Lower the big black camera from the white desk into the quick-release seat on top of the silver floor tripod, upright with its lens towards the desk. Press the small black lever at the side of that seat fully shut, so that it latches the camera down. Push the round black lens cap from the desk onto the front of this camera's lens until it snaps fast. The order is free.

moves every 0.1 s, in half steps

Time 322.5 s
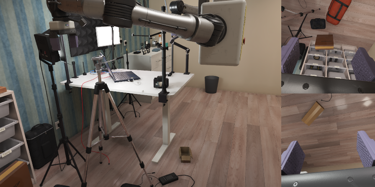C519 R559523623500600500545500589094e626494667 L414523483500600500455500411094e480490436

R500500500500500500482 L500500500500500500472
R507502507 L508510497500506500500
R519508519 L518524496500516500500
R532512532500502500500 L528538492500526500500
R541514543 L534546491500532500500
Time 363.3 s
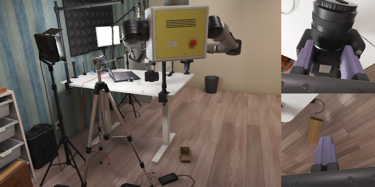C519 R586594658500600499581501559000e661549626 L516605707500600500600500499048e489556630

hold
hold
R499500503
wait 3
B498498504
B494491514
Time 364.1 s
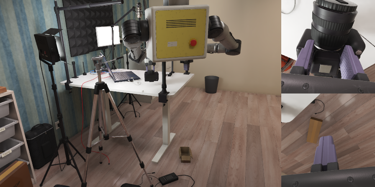C519 R585594658500600499580501559000e661549626 L515605706500600500600500500048e489556629

B487481529
R504500500502500499500 B479472544
B472464556
B466460564
B462458569
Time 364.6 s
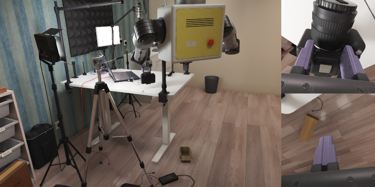C519 R583595654500600500568500574000e663549636 L505605687500600500598500519048e493556610

B459459571
B457463569
R497500499 B459468564
B465475555
B472482544
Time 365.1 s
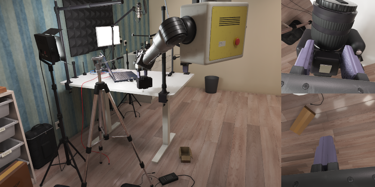C519 R581595642500600500550500587000e662549645 L497605658500600500591500541048e504556577

B480489530
B490495515
hold
hold
hold
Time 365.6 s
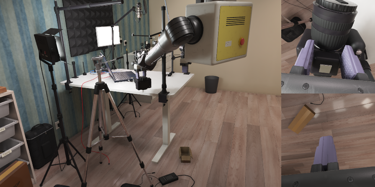C519 R579594640500600500545500589000e660549646 L494605651500600500589500546048e506556570

hold
hold
hold
hold
hold
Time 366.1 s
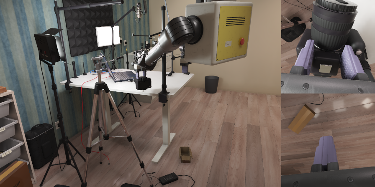C519 R579594640500600500545500589000e660549646 L495605651500600500589500546048e506556570

hold
L498510473
L497524443500502500500
L499540416500504500500
L504544408499506498500
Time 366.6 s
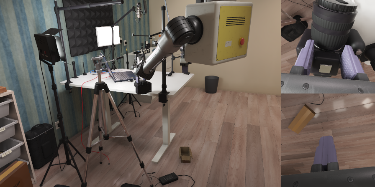C519 R579595640500600500545500589000e660549646 L495610640500600500590500544048e502568559

L513546407499508498500e467566405
L521544409500510500500e458550406
L527546410500510500500e460540409
L531546410499512498500
L534546411499512498500
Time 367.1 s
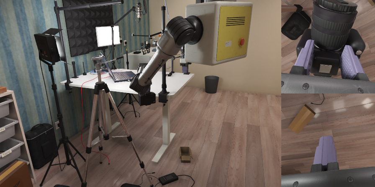C519 R579595639500600500545500589000e660549646 L501623615500600500593500536048e493582534

L534546411499512498500
L531546410499512498500
L531544410499512498500
L530542408500512500500
L527538408500510500500e502516412
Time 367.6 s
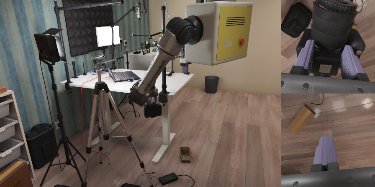C519 R579594640500600500545500589000e660549646 L510637587500600501597500524048e492590510

L517528402499510498500e498508409
L507516397499508498500
L496502394499506498500
L490494393500506500500
L488492394498506501500
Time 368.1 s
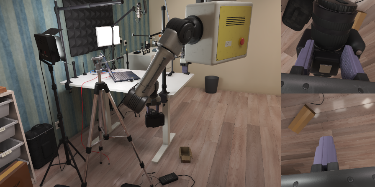C519 R579594640500600500545500589000e660549646 L511640559500600501598500517048e488588484

L490494393497506499500
L490494393499506498500e479454405
L488492394
L488492394500504500500
L488492394498506501500
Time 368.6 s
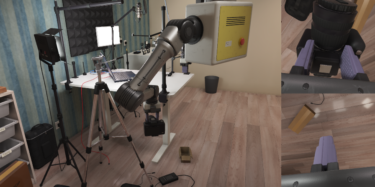C519 R579595640500600500545500589000e660549646 L509640533500600501599500513048e482574458

L488492394497506499500
L489492391499506498500
L489492391500506500500
L489492391498506501500
L488492394497504499500
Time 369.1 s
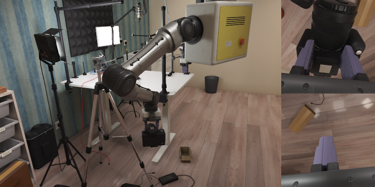C519 R579595640500600500545500589000e660549646 L506638501500600501600500507048e474550441

L491492398497504499500
L490492408497506499500
L493492424
L495494458
L499496487
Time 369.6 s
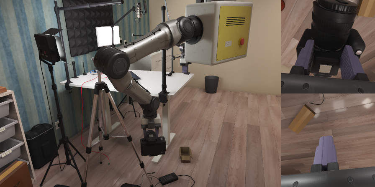C519 R579595640500600500545500589000e660549646 L504637482500600500600500504048e470533437

hold
hold
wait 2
L499496498
hold
hold
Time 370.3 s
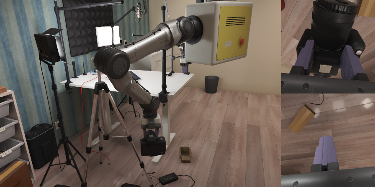C519 R579594640500600500545500589000e660549646 L504638482500600500600500504048e470532437

hold
B500500497
B498499490
B496498479
B494497467
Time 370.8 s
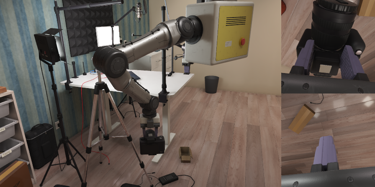C519 R585594640500600500549500587000e665549644 L503638485500600500600500500048e468532441

B493496456
B491495447
B489493439
B489492432
B488491427
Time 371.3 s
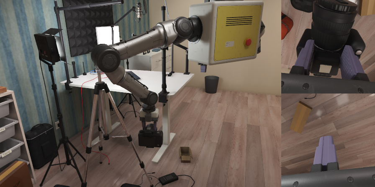C519 R618594636500600500567500574000e694549624 L504638504500600500598500478048e459532466

B488490423
L499496498 B488488421
B489488422
B490488424
B491488427
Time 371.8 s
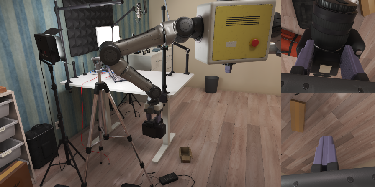C519 R659594622500600500585500552000e728549588 L512638528500600500587500450048e458533505

B493488432
B494489438
B495491447
B497492456
B498494466
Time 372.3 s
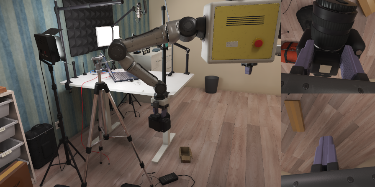C519 R685595607500600500594500533000e747549557 L522638545500600500575500434048e465533535

B498496477
B499498488
hold
hold
hold
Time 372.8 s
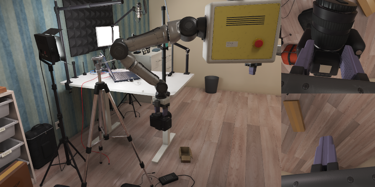C519 R689594604500600500595500530000e750549550 L524638548500600500573500431048e467533541

hold
L497492499
L476474503500496500500
L454454505500494500500
L432436507500492500500
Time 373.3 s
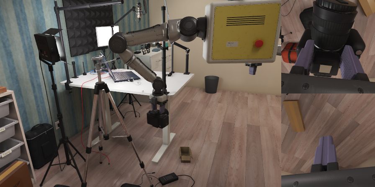C519 R689594604500600500595500530000e750549550 L517631548500600500575500434048e466524544

L422426506498490501500
L422422506498488501500
L423424508498488501500
L423424508498488501500
L420422507500488500500
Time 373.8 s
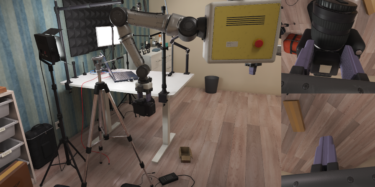C519 R689594604500600500595500530000e750549550 L496611550501600499582499443048e470491557

L423422513501488502500
L428420521499488503500
L442418536498488501500
L452416551500488500500
L461416559501488502500
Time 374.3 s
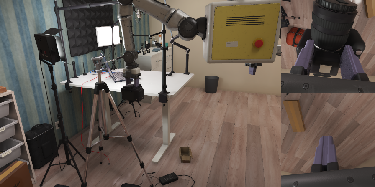C519 R689594604500600500595500530000e750549550 L480590559500600500588499453048e481464558

L466416563501488502500
L469416564500488500500
L467416565500486500500
L467418565498486501500
L469418564501488502500e564458531
